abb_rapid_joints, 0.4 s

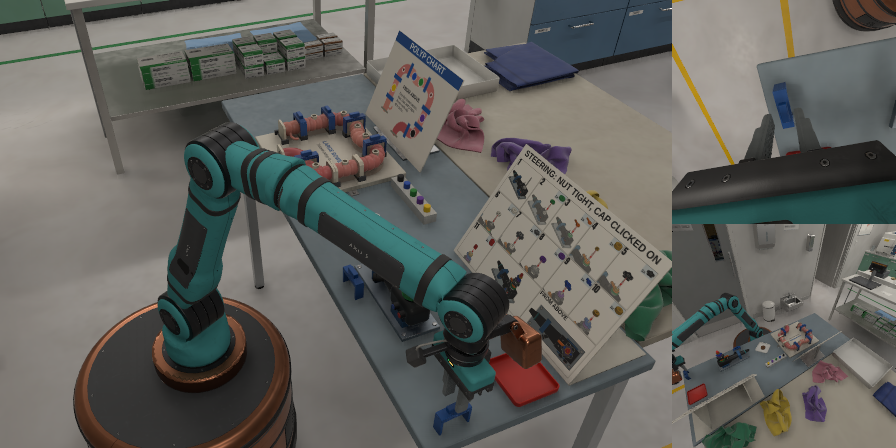R joints 82 17 81 0 82 -66, 166 -763 935, 0 0 -100, 28 96 0, 28. Base. Camera -420 -1108 1848, 52 58 -63, 74 -67 0
MoveAbsJ [82.2,17.2,81.0,0.0,81.9,-65.9], vmax, fine, tool0;
g_MoveTo 27.9;
Set_base [0.0,0.0,0.0];

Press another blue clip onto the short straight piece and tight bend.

MoveAbsJ [82.1,17.3,81.9,0.0,80.9,-65.8], vmax, fine, tool0;
